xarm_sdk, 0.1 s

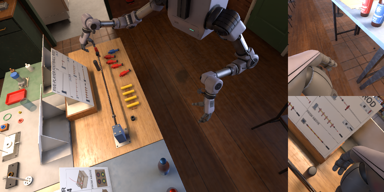R 520 -572 1054, -20 -2 -98, 97 -17 -19, 48, tips 15 15 125, 23 78 125, 5 79 125, -11 40 66, -27 38 59. L 301 345 915, 29 -42 -86, -35 -88 31, 96, tips 15 12 123, 26 -105 124, 5 -106 125, -16 -106 122, -40 -102 103. Base. Camera 804 580 1873, -29 -49 -82, -76 64 -11
right.set_servo_cartesian([520.2, -572.4, 1054.4, -169.0, 3.1, 80.7])
right.set_gripper_position(429)
right.move_thumb(14.7, 15.1, 124.7)
right.move_index(23.3, 78.4, 125.3)
right.move_middle(5.0, 78.5, 125.0)
right.move_ring(-11.3, 39.9, 65.7)
right.move_little(-27.0, 37.6, 59.3)
left.set_servo_cartesian([300.9, 345.3, 914.7, 160.0, -23.8, -13.4])
left.set_gripper_position(850)
left.move_thumb(15.0, 12.0, 123.1)
left.move_index(25.9, -105.5, 124.4)
left.move_middle(5.0, -106.2, 125.3)
left.move_ring(-16.1, -106.4, 121.7)
left.move_little(-39.7, -102.1, 103.2)
base.move(0.0, 0.0, 0.0)

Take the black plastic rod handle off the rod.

right.set_servo_cartesian([523.6, -567.3, 1048.7, -170.5, 3.6, 90.1])
right.set_gripper_position(432)
right.move_thumb(14.8, 15.1, 124.8)
right.move_index(23.5, 78.3, 125.3)
right.move_middle(5.0, 78.0, 125.0)
right.move_ring(-11.4, 39.9, 65.4)
right.move_little(-27.4, 38.1, 59.2)
left.set_servo_cartesian([301.1, 345.4, 914.8, 160.0, -23.8, -13.4])
left.move_thumb(15.0, 11.9, 123.1)
left.move_index(25.9, -105.4, 124.4)
base.move(0.0, -0.1, 0.0)
